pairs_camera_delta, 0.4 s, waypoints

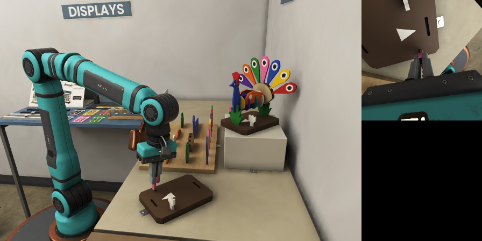R -80 179 781, -10 94 33, -84 10 -53, 6. Camera 1351, -4 -94 -35

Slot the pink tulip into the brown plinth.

position x=+1 y=+4 z=+3 grip=-6
